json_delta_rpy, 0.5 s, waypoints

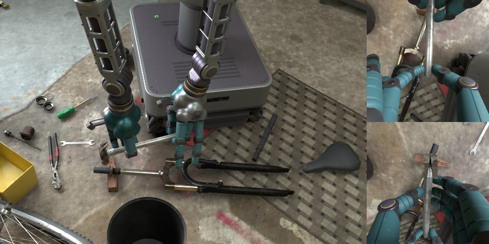R 476 -367 192, 0 4 -100, -98 -18 0, 15, tips 0 -24 231, 37 22 234, 0 20 234, -37 19 234. L 451 -183 202, 4 -25 -97, -99 -17 0, 16, tips 0 24 231, 37 -142 224, 0 -20 234, -37 -131 230. Camera 1372 -420 1402, -62 18 -76, 20 98 7

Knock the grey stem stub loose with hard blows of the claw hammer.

{"right": {"position": {"x": 0.7, "y": 2.4, "z": 42.0}, "rotation": {"roll": -12.5, "pitch": -2.1, "yaw": 0.3}, "grip": 0.00, "thumb": {"thumb_x": 0.0, "thumb_y": 17.8, "thumb_z": -7.1}, "index": {"index_x": 0.0, "index_y": -11.1, "index_z": -4.2}, "middle": {"middle_x": 0.0, "middle_y": -10.9, "middle_z": -4.0}, "ring": {"ring_x": 0.0, "ring_y": -8.1, "ring_z": -3.1}}, "left": {"position": {"x": 0.6, "y": 1.7, "z": -0.6}, "rotation": {"roll": 0.3, "pitch": -0.1, "yaw": 0.1}, "grip": 0.01, "thumb": {"thumb_x": 0.0, "thumb_y": -18.4, "thumb_z": -7.1}, "index": {"index_x": 0.0, "index_y": -0.3, "index_z": -0.1}, "middle": {"middle_x": 0.0, "middle_y": 26.2, "middle_z": -11.2}, "ring": {"ring_x": 0.0, "ring_y": 5.8, "ring_z": 2.1}}}
